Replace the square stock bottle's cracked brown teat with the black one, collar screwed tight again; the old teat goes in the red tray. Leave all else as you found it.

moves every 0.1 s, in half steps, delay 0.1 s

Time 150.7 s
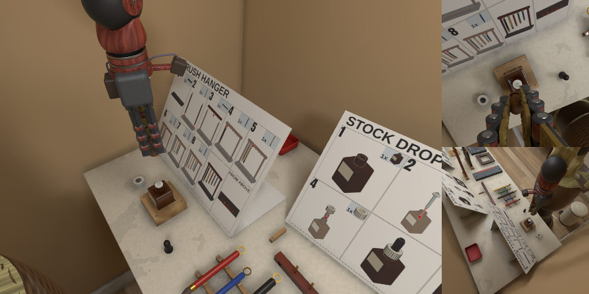C542 R463588351500600500516500401012e424448284

R543412529500560500500
R552422539500566500500
R560432545500572500500
R570446550499576499500
R576458553499578499500
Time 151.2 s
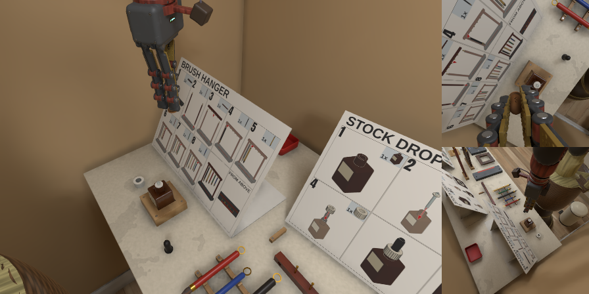C542 R478568362500600500455500411012e428447287

R578472556500580500500
R580482557503580497500
R581490556504580496500
R581494556504582496500
R580500557504582496500
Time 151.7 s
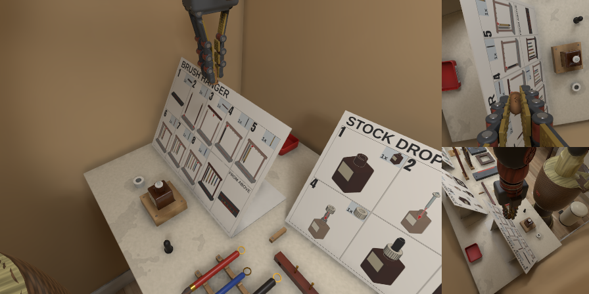C542 R500564379500600501406501466012e441455300

R581502559506580495500
R582502557509576495500
R582502557509574495500
R578502556509570495500
R576502553509566495500
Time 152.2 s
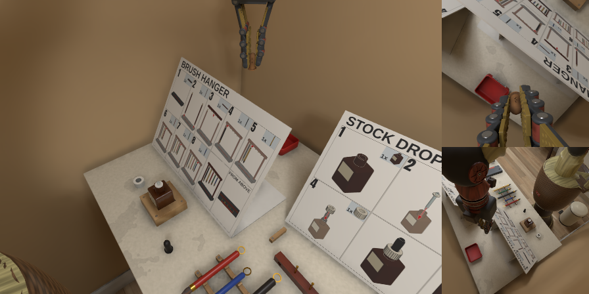C542 R522565395505600504407503536012e454469313

R567500547510562496500
R556500538509556498500
R541498527509548498500
R528498518509540498500
R514496509506524497500
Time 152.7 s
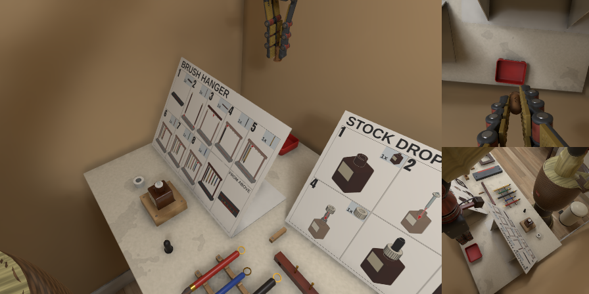C542 R536566406509599507435500576012e462480320

hold
hold
hold
R502520496
R504548496500502500500
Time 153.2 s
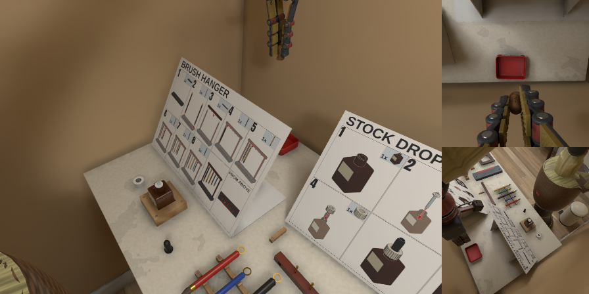C542 R536567406510599508438500578012e463481321

R509576498
R513590499500502500500
R511598498
R510600496501502499500
R510598496
